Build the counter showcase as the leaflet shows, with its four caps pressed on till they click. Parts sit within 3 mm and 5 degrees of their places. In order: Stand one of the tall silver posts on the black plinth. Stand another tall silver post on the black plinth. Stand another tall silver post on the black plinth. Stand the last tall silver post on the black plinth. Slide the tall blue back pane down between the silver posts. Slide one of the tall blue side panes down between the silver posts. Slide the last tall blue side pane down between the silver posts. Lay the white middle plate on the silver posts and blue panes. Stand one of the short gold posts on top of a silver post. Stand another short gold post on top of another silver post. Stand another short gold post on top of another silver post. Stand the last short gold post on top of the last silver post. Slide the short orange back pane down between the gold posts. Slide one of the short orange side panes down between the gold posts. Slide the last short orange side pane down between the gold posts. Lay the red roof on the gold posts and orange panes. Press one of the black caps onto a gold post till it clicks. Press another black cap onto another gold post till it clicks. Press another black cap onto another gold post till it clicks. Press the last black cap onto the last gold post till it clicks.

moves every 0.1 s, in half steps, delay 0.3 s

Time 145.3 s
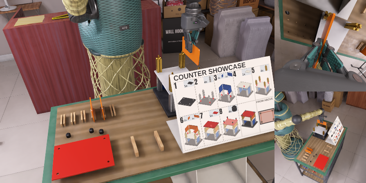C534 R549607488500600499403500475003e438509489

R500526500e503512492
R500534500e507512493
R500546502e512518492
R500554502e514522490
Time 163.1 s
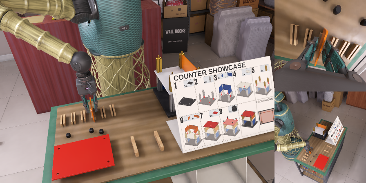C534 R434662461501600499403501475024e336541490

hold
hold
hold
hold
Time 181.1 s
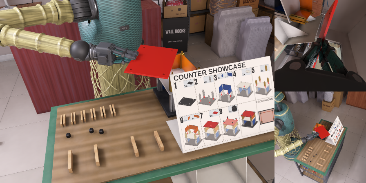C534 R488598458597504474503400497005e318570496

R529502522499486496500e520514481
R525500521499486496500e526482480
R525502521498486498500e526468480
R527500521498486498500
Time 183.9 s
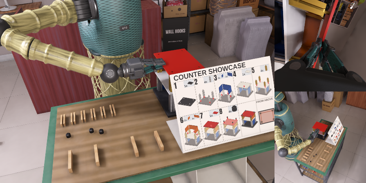C534 R515620480597499525498400501005e351571473

R502506500
R502508502
hold
hold
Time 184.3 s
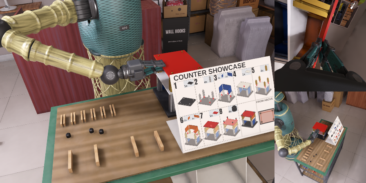C534 R515622480597499525498400501005e352572473

hold
R502500500500500502512
hold
hold
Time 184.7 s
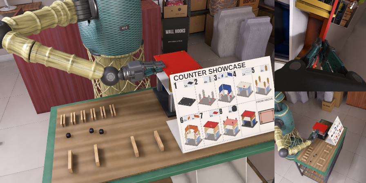C534 R515623480597498525498400501005e352573473

hold
R498500502
R480500496
R461500491
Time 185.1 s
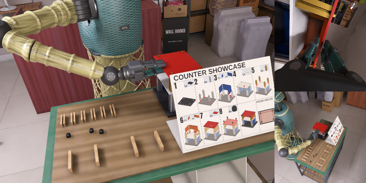C534 R515623480597499525498400501018e352573473

R453490489
R455482488502500500500e457480525
R464480487508506503500
R468484486515516505500
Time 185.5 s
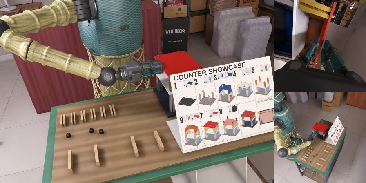C534 R511624479597499525498400501018e348571474

R466490484519522506500
R463502481523524508503
R463510479525526509500
R463512479525526507500
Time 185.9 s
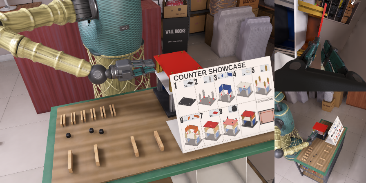C534 R502620476598499519500400495018e339570480

R461514479527526507500
R463514479525526509500
R466514484523522508500
R470512486519518506500
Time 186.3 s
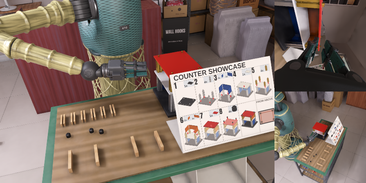C534 R494621471600503500503403476021e326576488

R472510485517518505503
R471512482519520508500
R467514480521524508500
R465516479523524508500e494450511
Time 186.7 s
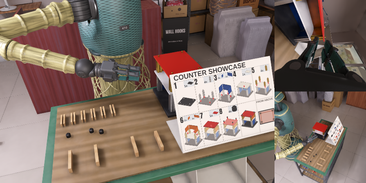C534 R487624467598510486503408461021e318582495

R463516479523524508500e492450513
R461516479525526509500e496448511
R459516478524526511500e504438509
R459518478524526511500e507434507
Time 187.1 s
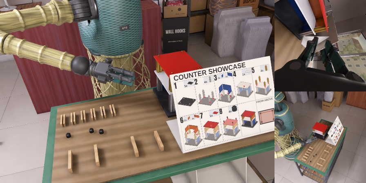C534 R479627463594519471500416445024e315573498

R459516478524528511500e511432506
R459518478526528511503
R459518478526528511500
R459516478525528509500
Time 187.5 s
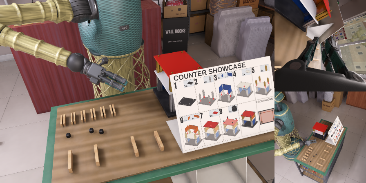C534 R472630459587529460494426433024e315562501

R459516478525528509500
R459516478524528511500
R459516478526530511500e543420498
R461516479526528511500
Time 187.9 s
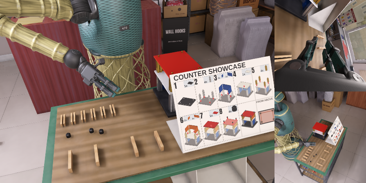C534 R461635453574545450482441421027e318549502

R459514478525528509500
R459514478525528509503
R461516481525528509500
R461516481524528511500
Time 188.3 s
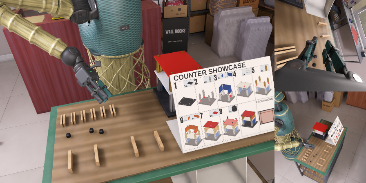C534 R453639449560560447469456416027e325533503

R461514479524528511500
R463514479527528509500e598418498
R461514479527528509500e611420496
R461514481525526509503e627422495
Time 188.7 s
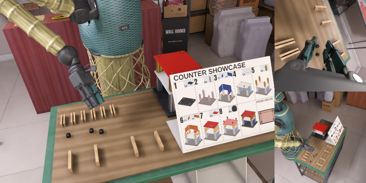C534 R445643445547572449456468416030e338517503

R463514481524526511500e641428495
R468514484521524510500
R476510485517520507500
R478508488513516505500
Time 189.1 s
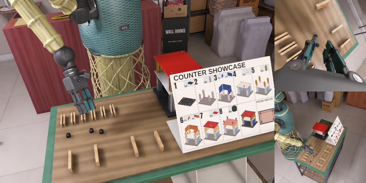C534 R436647440532584456441481421030e360500502

R482506489511514504500
R479508490513514505500
R478510488515516505500e677504498
R480510486515516507503e652520493
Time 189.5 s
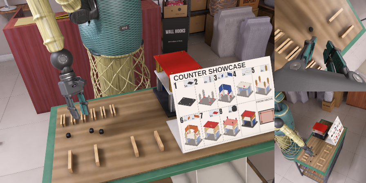C534 R428650436520592466429490431033e390490502

R472514485519518508500e644538490
R464518483523522506500e647558484
R467522482523526508500
R469524482523526508500
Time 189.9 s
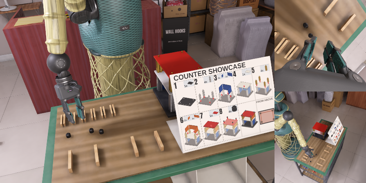C534 R423653434513596475421495439036e425491502

R470528486519520508500
R476530489515514505500
R487524495508510503500
R496510499502504502500
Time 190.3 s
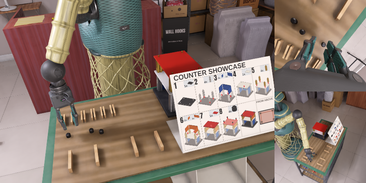C534 R415657430504600492411500454036e452505497

hold
hold
hold
hold
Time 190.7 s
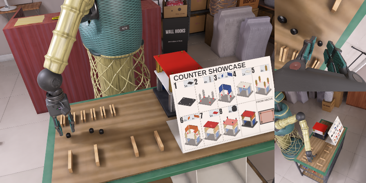C534 R412662428501600499408501461036e456513493

hold
hold
hold
R495518503502500500500e502516488
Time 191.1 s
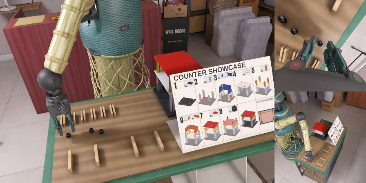C534 R412662428501600499408500461036e456513493

R493538507504500501500e500528480
R497546506504500501500e494530477
R500540502e493524480
R500522502e494514489
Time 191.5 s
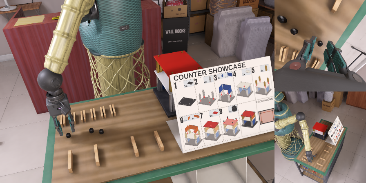C534 R411663429501600499408501461036e457514492

Re496504497
R500498500
R500498500500500500472
hold
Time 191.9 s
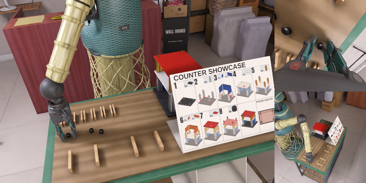C534 R411672429501600501408501461036e456520488

hold
hold
R500496500
R500480500
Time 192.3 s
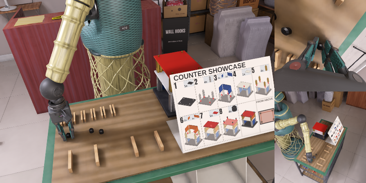C534 R411672429501600501408501461016e455520488

R504462503
R519454516e524470533
R537456529e539468542
R560456539e549462556
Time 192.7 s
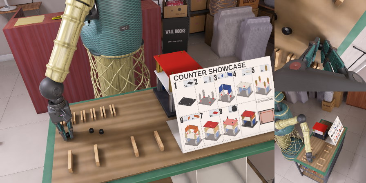C534 R411670429501600501408501461015e456519489

R572456550500500500500e555460565
R575456555e540452568
R577456555e506436564
R576458553500500498500e483430560
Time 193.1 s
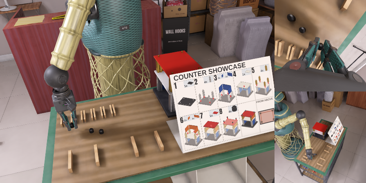C534 R419660435501600500408501461015e463511498

R578458553e477430559
R580458553e488440563
R579458555e492448564
R579460555e485450560
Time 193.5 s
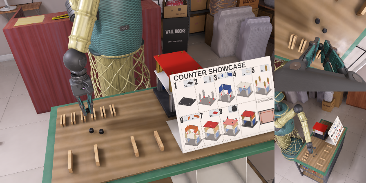C534 R435651447500600499408500461015e466498513

R580458553e483452558
R577458555e489458559
R579460555e486462556
R579460555e478464551
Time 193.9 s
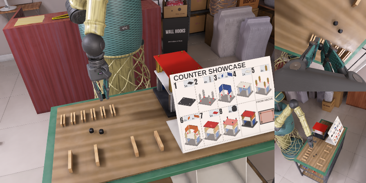C534 R452642459500600499408500460015e464486527

R578458553502500498500e473466546
R580458553e470468541
R580460553e467472535
R580460553e466474530
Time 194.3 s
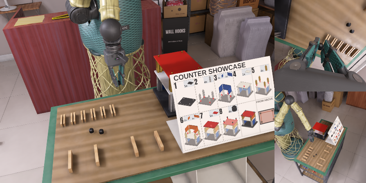C534 R469633471500600499408500460015e462477541

R580458553e474478532
R580458553e477480526
R582458554502500498500e471482515
R580460551e467486504
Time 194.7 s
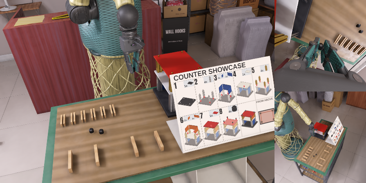C534 R486623483500600499408500460015e457471550

R576462551e468490498
R563470542e480494496
R551484534e488498488
R531506518e498504479
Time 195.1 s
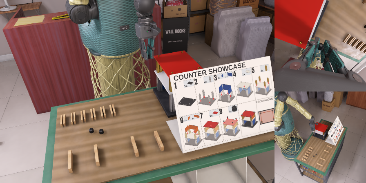C534 R503614495500600499408500460015e452467556

R511522506
R500520502
hold
R500498500
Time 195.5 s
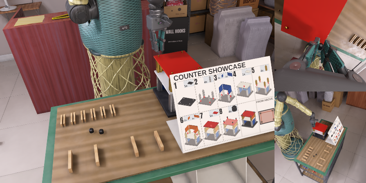C534 R514610503501600499408500460015e450467554

hold
hold
hold
R502510502
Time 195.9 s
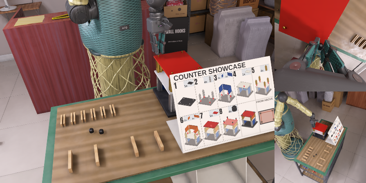C534 R514613503501600499408501460015e451467553

R504520503
R504522501
R502518500
R500518502
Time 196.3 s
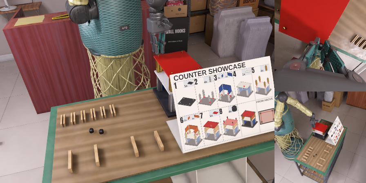C534 R514614503501600499408501460015e451468553

R500524500
R500522498
R500520500
R500522500
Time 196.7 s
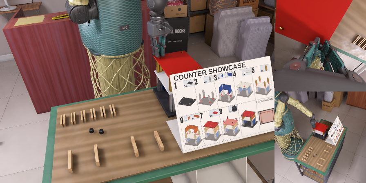C534 R515617503501600499408501460015e454469551

hold
hold
R500514500
R500506500500500500520
R500504500
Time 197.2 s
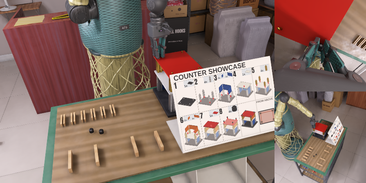C534 R515619503502600499408501460015e455470550

hold
hold
R500498500
R500478500
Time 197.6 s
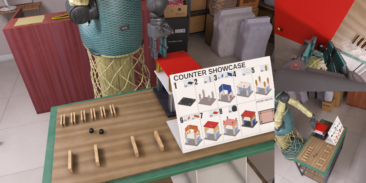C534 R515619503501600499408501460036e454470551

R496458497
R484450489502496500500
R470458476502492500500
R453482459500486500500
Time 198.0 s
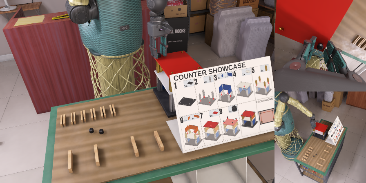C534 R515616503501600499408501460035e453469551

R438508450500484500500
R433526445500482502500
R431536443500480502500
R431544443500480502500
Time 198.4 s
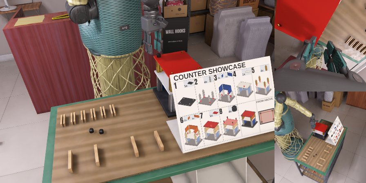C534 R507610496502600500412501453035e444466550

R431548445500480500500
R431548445500480500500
R429548442500482502500
R431548443498482502500
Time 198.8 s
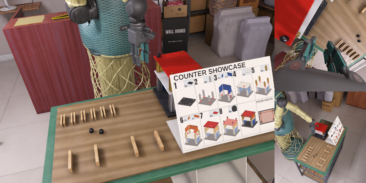C534 R494617485501600500419501442035e435469537

R431548443498480502500
R429546442500480502500
R430546440500480500500e448538440
R432546441498480500500e447538444
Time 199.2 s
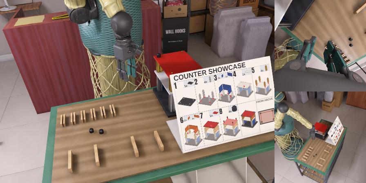C534 R477629471501600501429501429035e426475522

R431548443498480502500e453540449
R431546443498480502500e454542451
R431546443500482502500
R431548443500482500500
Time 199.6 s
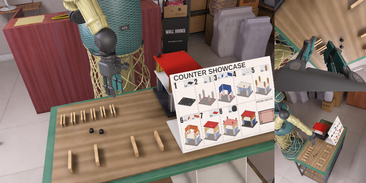C534 R462639457501600501441501419035e415483508

R431550443498480500500
R435550445498482502500
R442550453498484502500
R461546466498488500500
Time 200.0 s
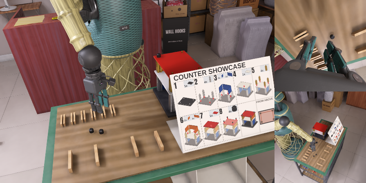C534 R446650444501600501453501412035e403493497

R479538482498494500500
R491520492
R500504498
hold
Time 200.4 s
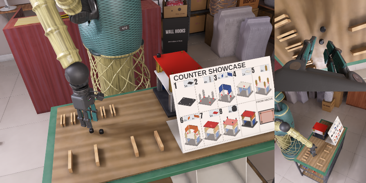C534 R436661435501600501463501407035e394504489

hold
R504516501
R506532501500498500500
R506538501
